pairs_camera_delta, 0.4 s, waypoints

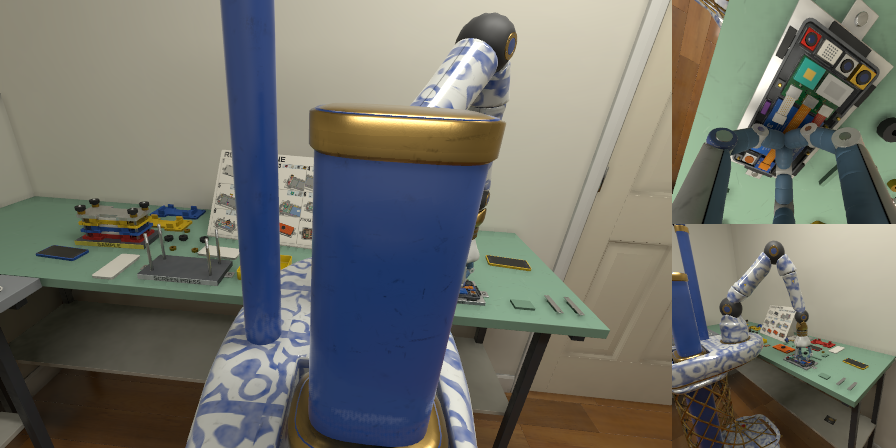R 309 164 878, -4 92 40, 8 -40 91, 0, tips 0 -7 133, 7 4 133, -7 4 133. Base. Camera 504, 5 -92 -40

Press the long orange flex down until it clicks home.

position x=-2 y=+8 z=+4 rotation rx=-0.1 ry=+0.0 rz=+0.1 grip=-1 thumb thumb_x=+0 thumb_y=+7 thumb_z=-4 index index_x=-9 index_y=-5 index_z=-6 middle middle_x=+9 middle_y=-5 middle_z=-6 | base forward=+0 left=+0 turn_left=+0.0
